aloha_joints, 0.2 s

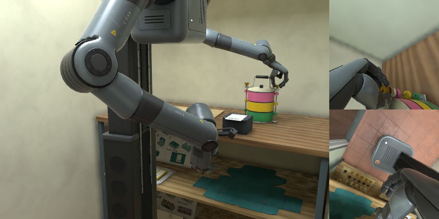R joints -14 45 -51 106 -128 42 -45, 190 -6 886, 14 92 -36, -29 -31 -91, 35, tips 17 21 124, 26 72 125, 6 73 124, -15 73 121. L joints -29 65 12 90 43 -39 14, 379 715 1048, -10 27 -96, -95 -32 1, 16, tips 17 -32 123, 25 -63 124, 6 -66 125, -14 -43 57. Torso joints 882. Base. Camera 356 -884 1244, -35 91 -21, 93 36 -1
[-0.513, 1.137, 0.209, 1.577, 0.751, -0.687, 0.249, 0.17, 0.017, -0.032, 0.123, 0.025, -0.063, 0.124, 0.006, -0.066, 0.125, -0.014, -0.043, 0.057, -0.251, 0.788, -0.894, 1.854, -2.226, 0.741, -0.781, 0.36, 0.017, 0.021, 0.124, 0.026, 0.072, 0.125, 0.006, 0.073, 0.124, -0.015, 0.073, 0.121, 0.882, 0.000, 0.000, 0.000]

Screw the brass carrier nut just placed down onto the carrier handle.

[-0.446, 1.080, 0.198, 1.562, 0.598, -0.803, 0.430, 0.02, 0.017, -0.038, 0.122, 0.025, -0.061, 0.124, 0.006, -0.062, 0.124, -0.013, -0.042, 0.056, -0.251, 0.786, -0.894, 1.855, -2.229, 0.744, -0.778, 0.36, 0.017, 0.021, 0.124, 0.026, 0.072, 0.125, 0.006, 0.073, 0.124, -0.015, 0.073, 0.121, 0.882, 0.000, 0.000, 0.000]
